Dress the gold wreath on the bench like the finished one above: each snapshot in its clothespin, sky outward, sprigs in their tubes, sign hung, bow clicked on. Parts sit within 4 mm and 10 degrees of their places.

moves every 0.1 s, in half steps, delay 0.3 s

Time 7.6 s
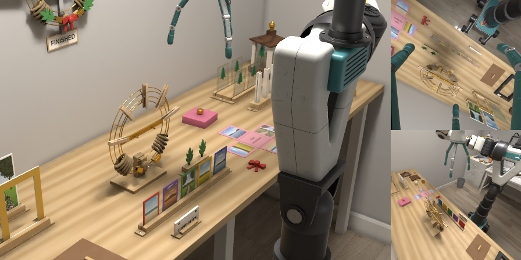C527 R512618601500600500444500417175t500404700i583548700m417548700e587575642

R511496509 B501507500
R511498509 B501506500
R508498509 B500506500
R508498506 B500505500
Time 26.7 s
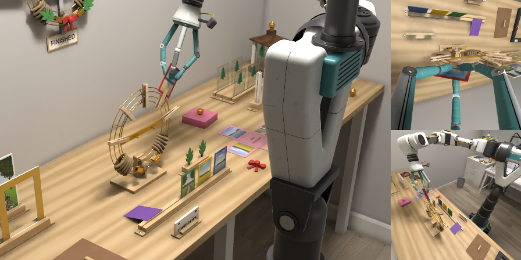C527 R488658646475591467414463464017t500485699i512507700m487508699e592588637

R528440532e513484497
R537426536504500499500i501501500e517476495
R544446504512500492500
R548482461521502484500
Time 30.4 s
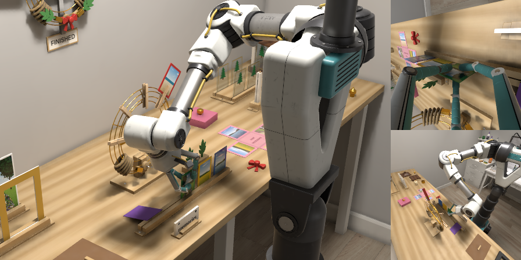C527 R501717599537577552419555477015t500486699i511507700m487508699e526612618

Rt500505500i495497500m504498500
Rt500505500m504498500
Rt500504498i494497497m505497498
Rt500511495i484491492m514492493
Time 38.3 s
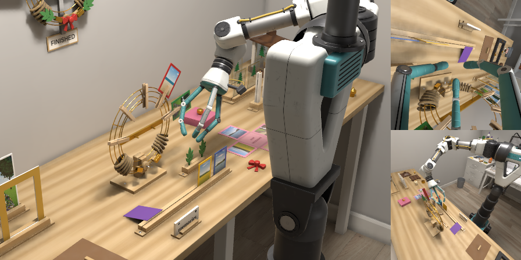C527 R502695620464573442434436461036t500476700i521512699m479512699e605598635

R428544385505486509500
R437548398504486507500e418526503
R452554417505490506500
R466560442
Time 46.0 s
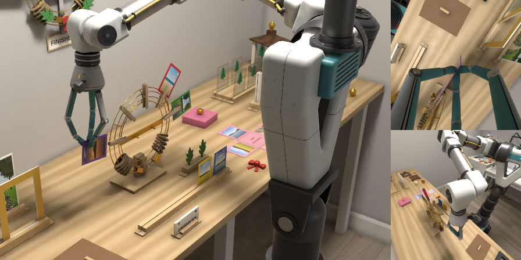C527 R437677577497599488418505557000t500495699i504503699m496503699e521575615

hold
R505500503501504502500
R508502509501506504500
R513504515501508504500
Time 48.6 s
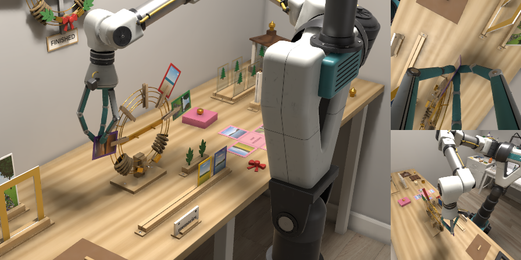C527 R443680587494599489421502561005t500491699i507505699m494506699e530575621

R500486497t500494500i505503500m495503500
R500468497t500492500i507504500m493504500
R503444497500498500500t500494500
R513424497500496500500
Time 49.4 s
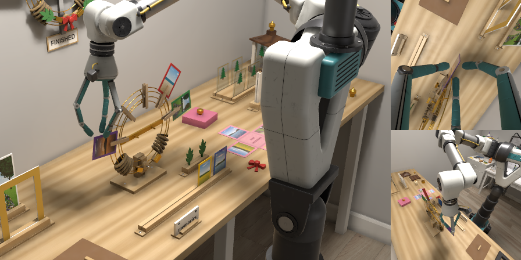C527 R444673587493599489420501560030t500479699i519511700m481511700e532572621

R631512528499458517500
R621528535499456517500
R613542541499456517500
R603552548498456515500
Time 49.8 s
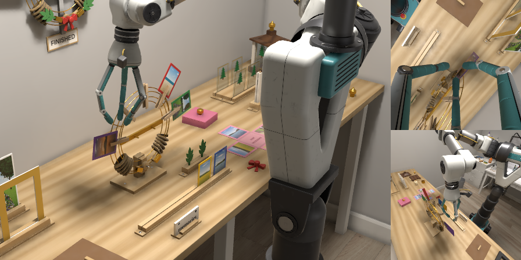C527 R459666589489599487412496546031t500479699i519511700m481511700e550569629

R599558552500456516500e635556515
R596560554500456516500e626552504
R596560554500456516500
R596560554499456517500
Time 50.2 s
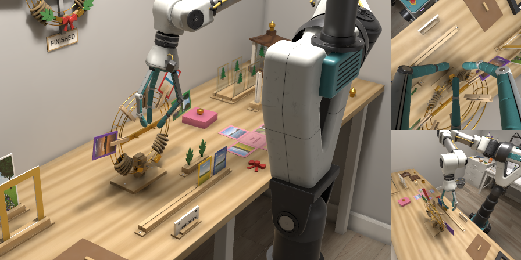C527 R478672596482597483404486523031t500479699i519511700m481511700e575577636

R596560554499456517500
R596562554499456517500
R590564551500458516500
R581570546500462516500
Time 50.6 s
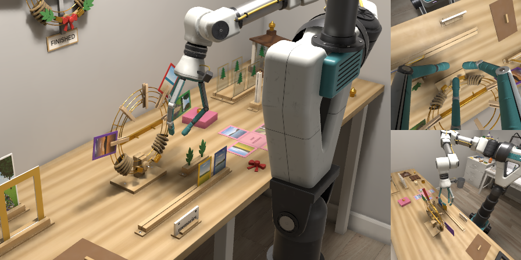C527 R494682605478595477403477498031t500479699i519511700m481511700e596585636

R562574534501468513500
R538578520501478507500
R520580504501486504500
R505580496e474526507
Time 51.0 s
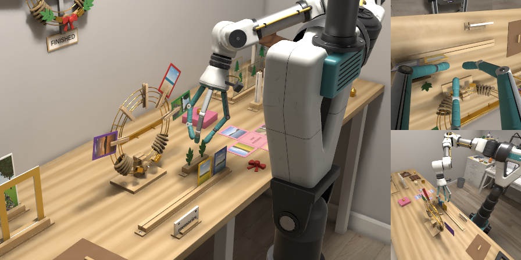C527 R509693614475592470409467475031t500479699i519511700m481511700e612592632

R498572491
R496558490
R496540493
R498520494
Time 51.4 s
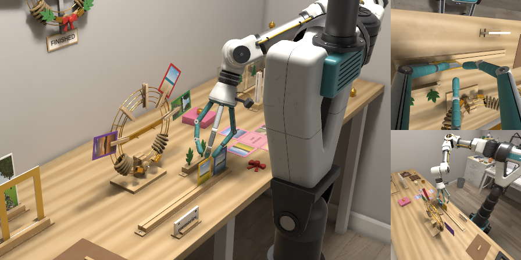C527 R514707617475591467413464466031t500479699i519511700m481511700e612596632

hold
hold
hold
R500504497t500502500i497498500m502498500
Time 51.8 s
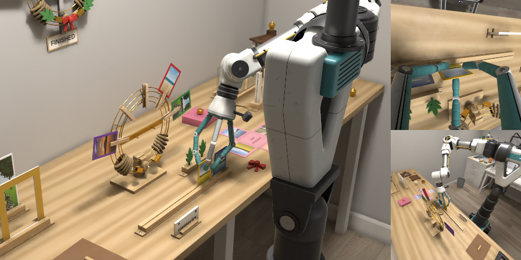C527 R513715616475591468413464465031t500479699i519511700m481511700e609599634

R500510500500502500500t500504500i495497500m504497500
Rt500504500m504498500
Rt500504500i495497500m505498500
Rt500504500i495497500m504498500
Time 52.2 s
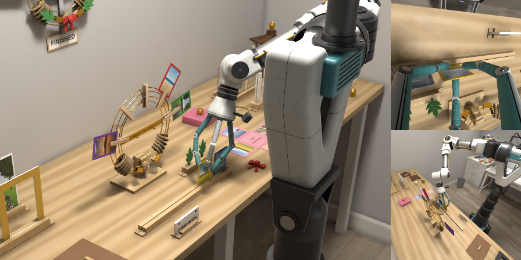C527 R513716616475591468413464466028t500480699i517510700m482510700e608599634

R500498497t500504500i495497500m504497500
Rt500504500i495497500m504497500
Rt500504500i495497500m504498500
Rt500504500i495497500m505498500
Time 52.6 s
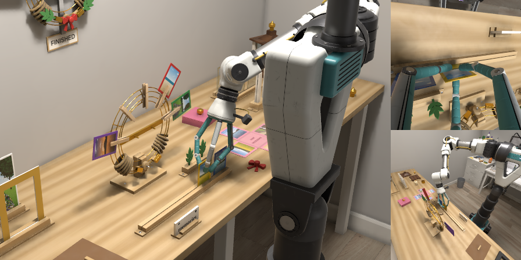C527 R513717616474591468413464466015t500485699i511506700m488507700e608599634

Rt500504500i495497500m505498500
Rt500504501m501500500
R500494497t500504500
R500478497t500505500m500500499
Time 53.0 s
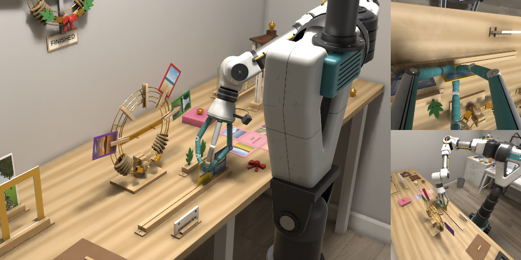C527 R513717616474591468413464466004t500491699i506503700m492504700e608599634

R499458496503500500500t500507496i488493494m512493495
R492434491504500499500t500514493i479488489m522488490
R482416486506500495500t500519490i472483484m528484486
R459406472511500491500i473484485
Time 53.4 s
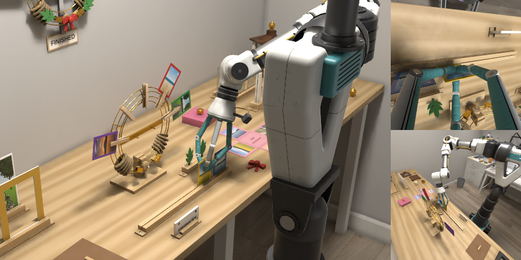C527 R513716616475591468413464466001t500494700i505503701m491505700e608599634

R435402459518500487500t500518492e448472516
R417402448522500483500e412464524
R410402443525500480500e382456523
R409402442525500480500e370452518
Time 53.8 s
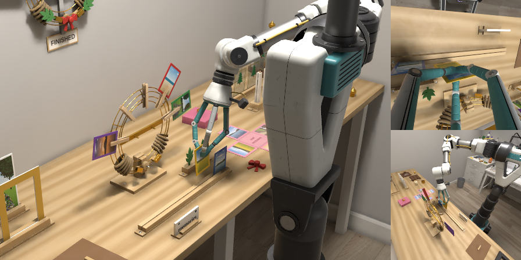C527 R509703614477593472412468465000t500496698i503502700m494503699e610597633

R409402442525498480500e356444509
R408402440525498480500e350436499
R408402440525500480500e346428486
R408404440527500482500
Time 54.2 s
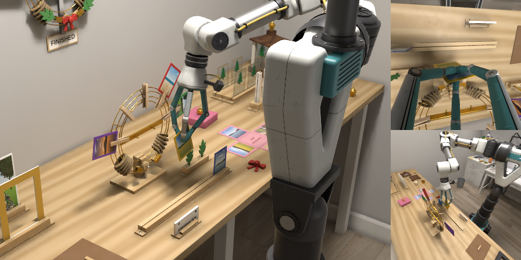C527 R495687606488598486409483461000t500496698i503502700m494503699e592590637

R409404442527500482500
R409404442525500483500
R410404443524500482500
R407410451524500482500e365436422
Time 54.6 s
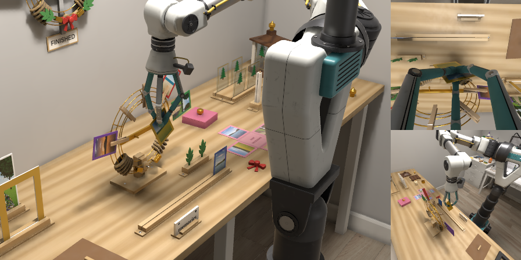C527 R480671598499600501409499459000t500496698i503502700m494503699e565578635

R406420463522500483500e376444417
R407438485516500488500
R415458506512500492500
R433478521
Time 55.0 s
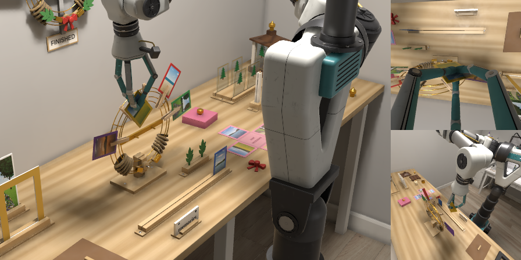C527 R465656590509598515409515460000t500496698i503502700m494503699e540567624

R454490524
R475496517
R490496506
hold
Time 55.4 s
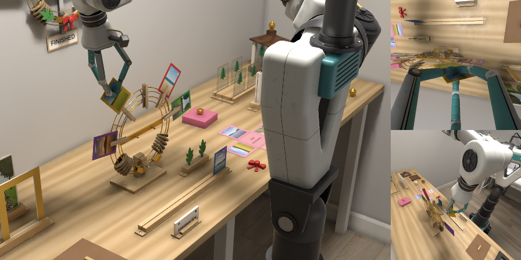C527 R452649591515597521410522462000t500496698i503502700m494503699e525562613

hold
hold
R503504500500498503500
R503510503497496505500
R505516506494494505500
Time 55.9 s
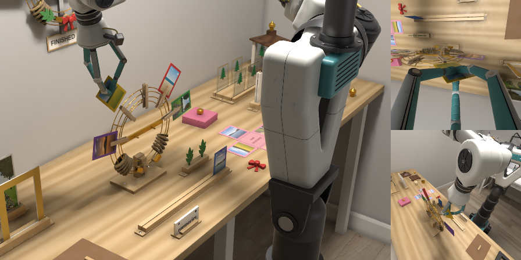C527 R450649593514597521410522462000t500496698i503502700m494503699e523563612

R508518509494494505500
R509520511495496504500
R511522512
R513524512
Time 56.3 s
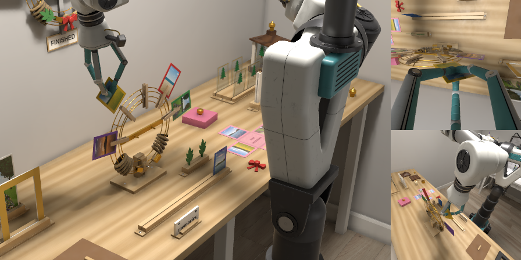C527 R450650594512597520410519460000t500496698i503502700m494503699e525564614

R515524514
R515522514
R512520514e511506509
R509514508
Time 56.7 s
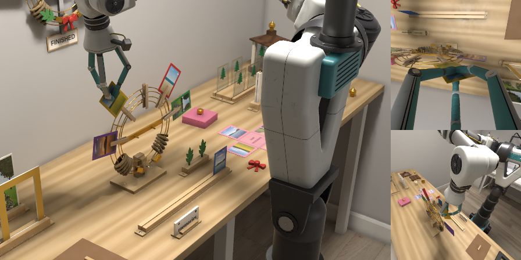C527 R451654596510598518411517458000t500496698i503502700m494503699e528567617

R505506503
hold
hold
hold
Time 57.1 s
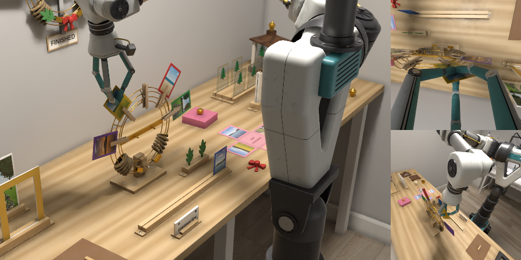C527 R453658599510598518411517458000t500496698i503502700m494503699e530568619

Rt500515493i476486487m523487488
Rt500505497i489493493m512493494
Rt500494501i504502499m499501499
Rt500491502i509505500m494504501
Rt500492502m493505501
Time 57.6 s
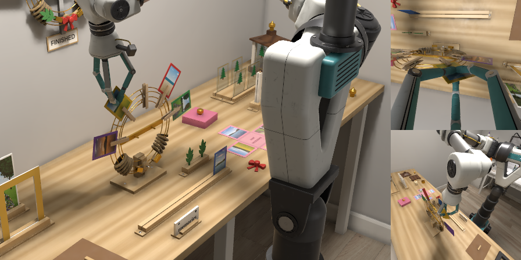C527 R453658599510598518411517458000t500496698i503502700m494503699e530568619

Rt500495501i506504501
Ri502501500m498501500
Rm501500500
R498488491t500495500i505503500m496502500
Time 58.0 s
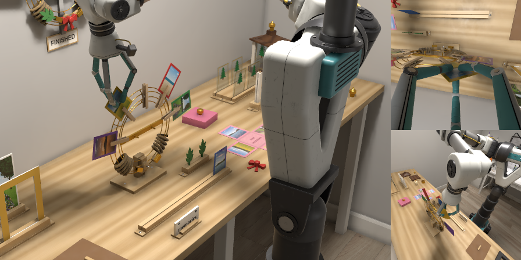C527 R453658599510598518411517458015t500486699i512506699m488507700e530568619

R490474482t500493500i506504500m495503500
R479450467
R470428454t500498500
R490424455498500501500
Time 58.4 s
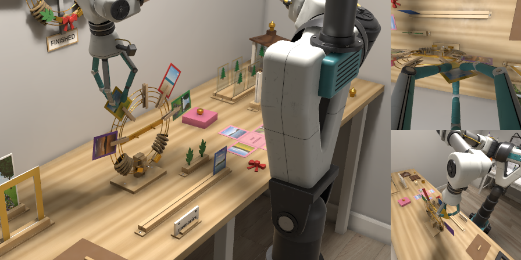C527 R453658599510598518411517458023t500482700i515508699m485509700e530568619

R537444470
R588474494494500502500e579480542
R622502515493502504500
R631524531493502504500
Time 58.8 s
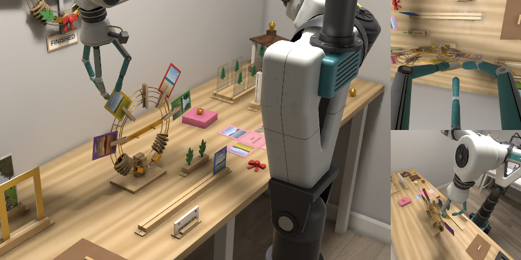C527 R450647592509598518411516458030t500478700i519511699m482511700e527564615

R629544541493502504500
R617560549493502504500
R608572554493502504500e624552551
R601580558493502504500
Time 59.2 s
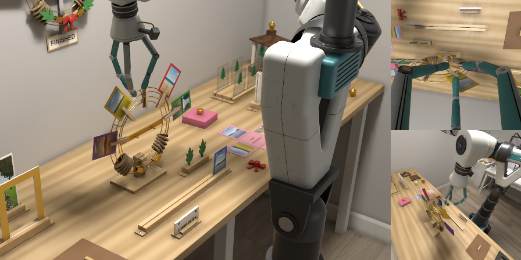C527 R469648595507599515410513458030t500478700i519511699m482511700e543562624

R597584559494502502500
R595584560494502502500
R595584563494502502500
R595584563494502505500e630560509
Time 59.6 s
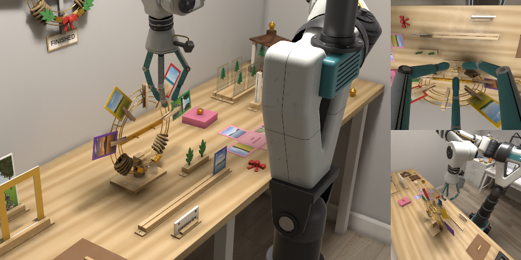C527 R487660605504599510410508458030t500478700i519511699m482511700e564570633

R595584563494500505500
R595584563494500505500
R595586563494502505500
R588586558495502504500
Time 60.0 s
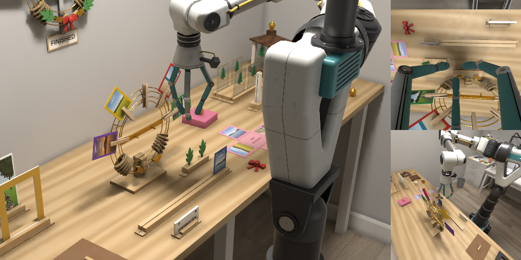C527 R503675616502600506409504459030t500478700i519511699m482511700e584581637

R577588552495502504500
R560586538
R541586525
R523584514500500500500
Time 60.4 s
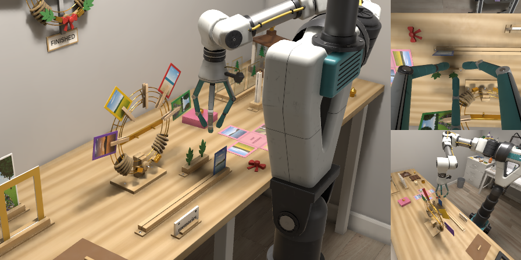C527 R518690626499600502409500460030t500478700i519511699m482511700e604590635

R511584504
R503574500
R500562497
R500542497e493522501
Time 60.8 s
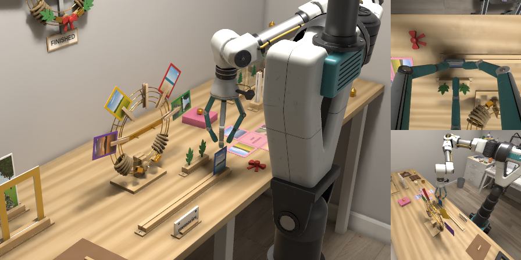C527 R525705631499600501408499460030t500478700i519511699m482511700e610595633

Re500512500
hold
R500498497
hold
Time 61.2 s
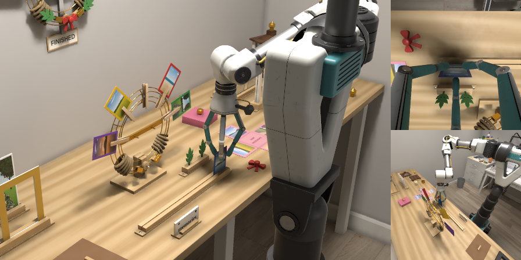C527 R525715631499600501408499460030t500478700i519511699m482511700e606598634

hold
R497504500t500505500i496498500m504497500
R497510503
R497510503t500505500i496498500m504497500
Rt500505500i496498500m505498500
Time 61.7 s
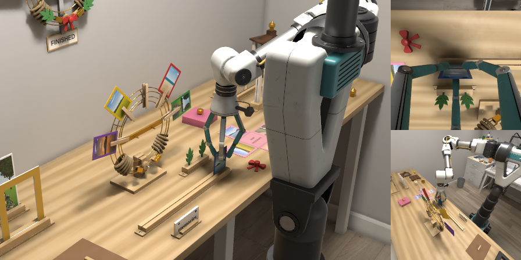C527 R525716631499600501408499460030t500479700i519511699m482511700e606599634

Rt500505500i496498500m505498500
Rt500505500i496498500m505498500
Rt500505500i496498500m504497500
Rt500505500i496498500m504497500
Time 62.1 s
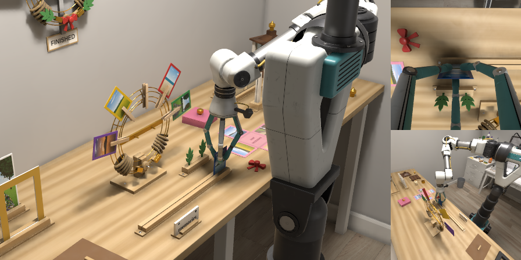C527 R524717632499600501408499460016t500486700i513508699m488507700e605599635

Rt500505500i496497500m504497500
Rt500501500i496497500m501500500
Ri496497500
R500498497i496498500
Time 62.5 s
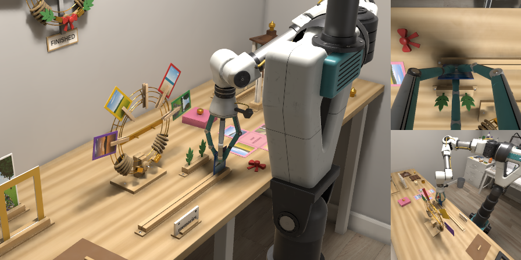C527 R524717632499600501408499460005t500492700i508505699m493504700e605599635

Rt500506498i494497498m508495497
Rt500514494i485492492m518490492
Rt500521491i477487487m526485487
R500494497t500521491i476487487m527484486
R500478497m526484486
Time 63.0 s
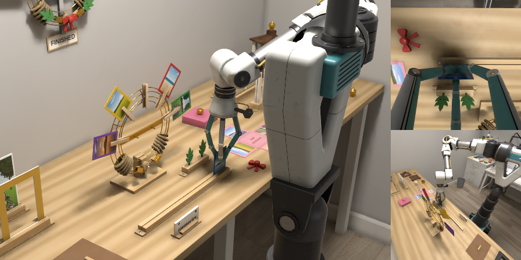C527 R524717632499600501408499460000t500494699i505502700m493504700e605599635

R500458497t500519492
R495432494
R486414491
R470400484
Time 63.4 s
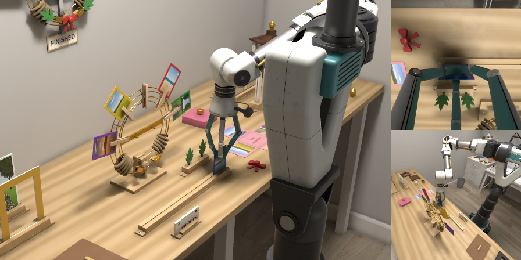C527 R524716632499600501408499460000t500496698i504502699m494504699e605599634

R452390478
R438386475
R431384470497500500500
R430382468e450458509
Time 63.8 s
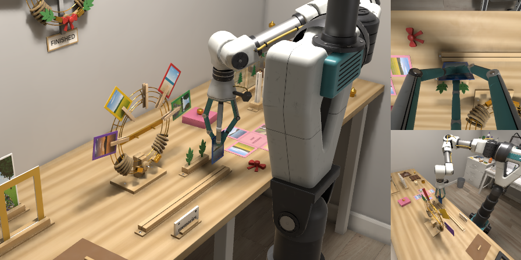C527 R521702631498600501408499460000t500496698i504502699m495504699e608596634

R428382470
R428382470
R428382470
R430382468500500500500
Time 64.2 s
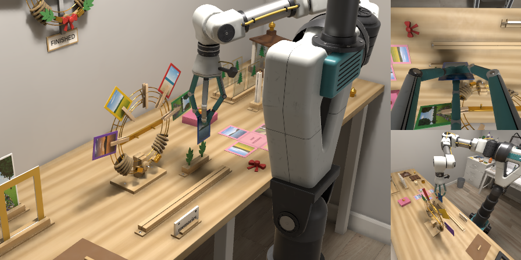C527 R510683626498600500408498460000t500496698i504502699m495504699e601591635

R431382470e438446499
R431382470
R430382471
R426390477498500501500
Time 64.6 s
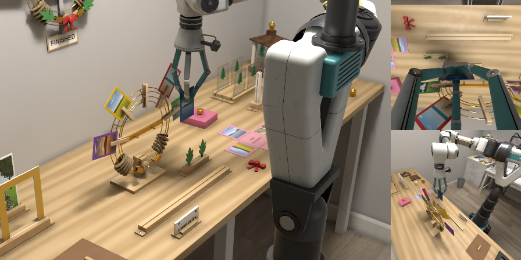C527 R498663622498600500408498460000t500496698i504502699m495504699e591583637

R422400486
R422424505
R424448519e436474487
R437472526e448484490
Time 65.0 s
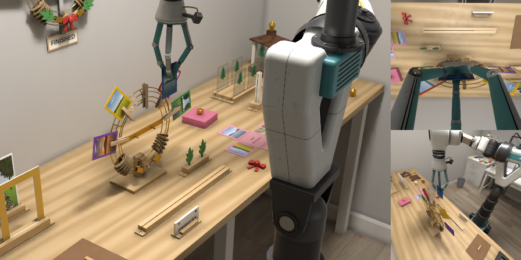C527 R486644618498600500408498460000t500496698i504502699m495504699e579574636

R454486524
R475494514
R490498506
hold
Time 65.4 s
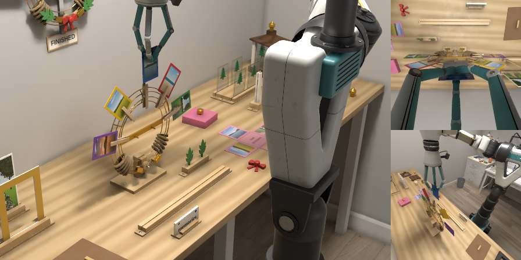C527 R473636621498600499408498460000t500496698i504502699m495504699e567568633

hold
hold
R500508497501502502500
R499520496503504503500
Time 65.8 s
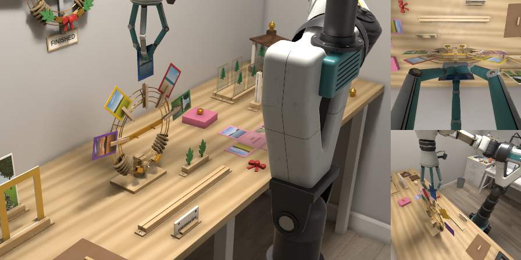C527 R471636623498600499408497460000t500496698i504502699m495504699e564568633

R499532496
R499534496
R500536497
R500534497
R502534496
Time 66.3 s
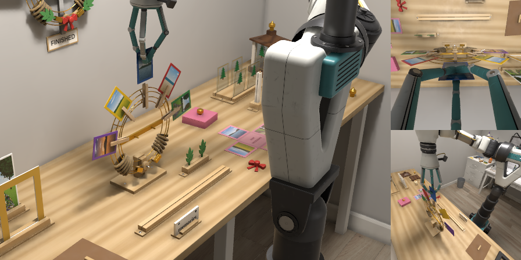C527 R471639623497600500408497461000t500496698i504502699m495504699e564569633

R502532496
hold
hold
hold
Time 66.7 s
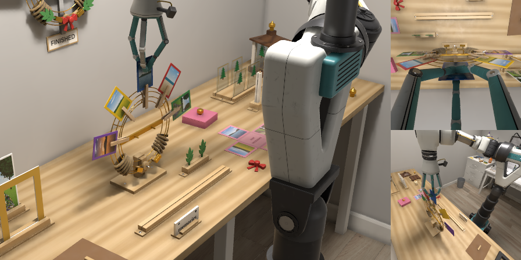C527 R471645623496600500408497461000t500496698i504502699m495504699e564572634

hold
R500500497t500510496i488493494m513492494
Rt500500499i500500501m500500501
Rt500499500i501500500m499500500
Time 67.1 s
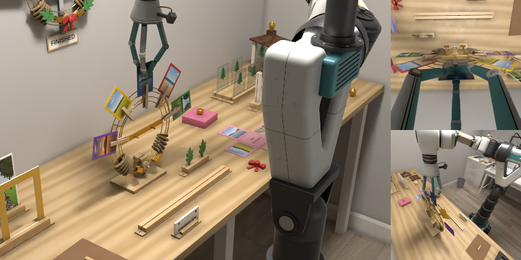C527 R471648622496600500408497461000t500496698i504502699m495504699e564573634

Rt500499500i501501500m499500500
Rt500498500i501501499m499501499
Rt500498500i502501500m498501500
Rt500493500i506504500m495503499
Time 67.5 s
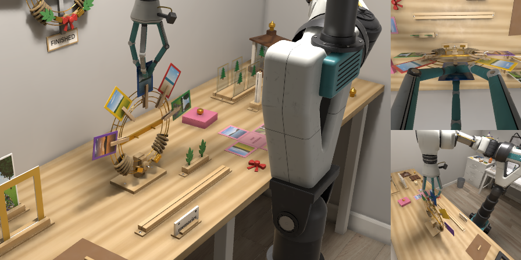C527 R471648622496600500408497462002t500494698i506503699m492505700e564573634

Rt500493501m496502500
hold
hold
R502486496t500494500i506503500m495503500
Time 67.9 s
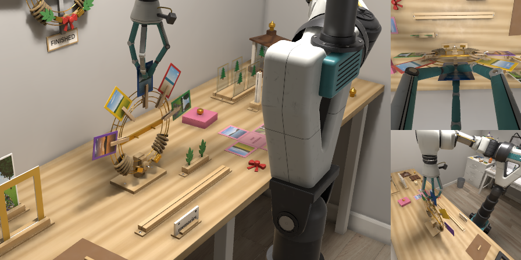C527 R471648623496600500408497462011t500488699i510505699m489507699e564573634

R502468496t500493500i506504500m494503500e506484498
R502440496e506474495
R502414496e503464492
R514412495501506504500t500495500i505502500m495502500
